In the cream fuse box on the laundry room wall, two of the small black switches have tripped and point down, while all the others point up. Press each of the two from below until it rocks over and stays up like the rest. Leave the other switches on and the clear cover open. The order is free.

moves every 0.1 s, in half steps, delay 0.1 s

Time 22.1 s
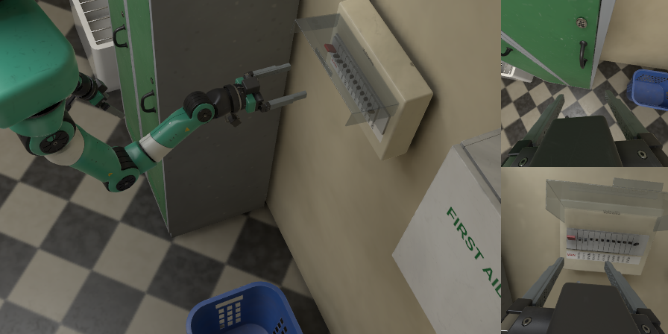C558 R551829517592503539539500408080e446847461 L425936573538588529561500421080e358854522

hold
hold
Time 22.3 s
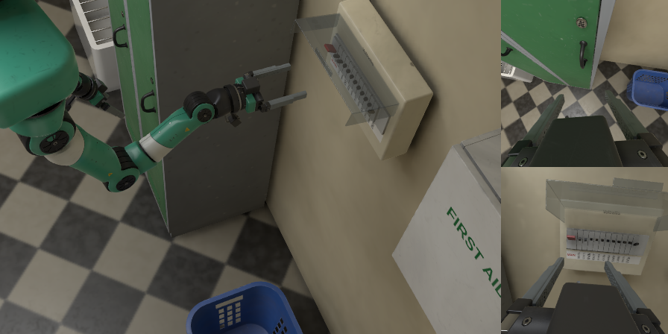C558 R551829517592503539539500408080e446847461 L425936573538588529561500421080e358854522

hold
hold
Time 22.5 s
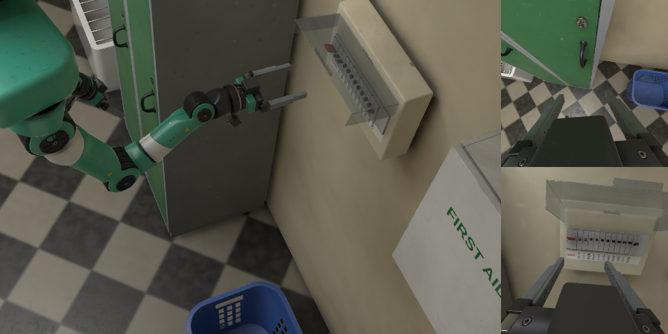C558 R551829517592503539539500408080e446847461 L425936573538588529561500421080e358854522

hold
hold
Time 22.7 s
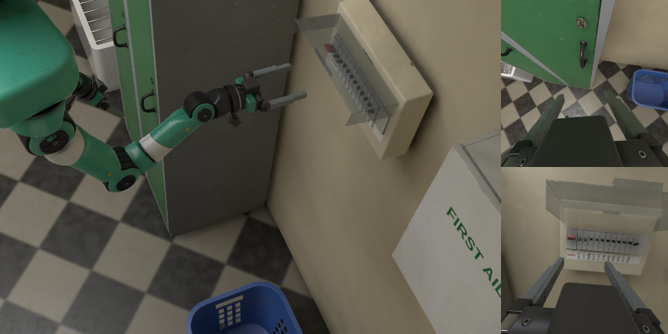C558 R551829517592503539539500408080e446847461 L425936573538588529561500421080e358854522

done
